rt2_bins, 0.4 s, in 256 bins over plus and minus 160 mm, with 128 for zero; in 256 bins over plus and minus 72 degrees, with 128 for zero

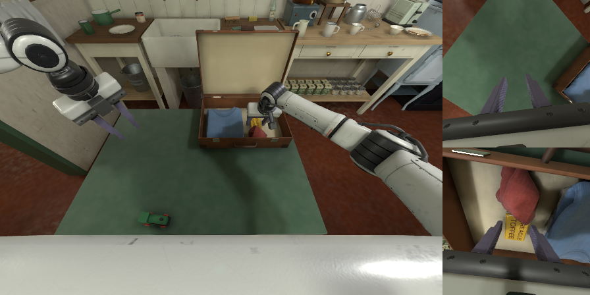R 661 -170 31, 41 0 -91, 0 100 0, 66. L 463 303 201, 18 0 -98, 75 -65 14, 45. Base. Head 0 55. Camera 142 0 560, 57 0 -82, 0 -100 0

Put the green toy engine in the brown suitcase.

0 124 128 159 128 128 128 124 128 128 128 128 128 128 166 128 128 128 128 128
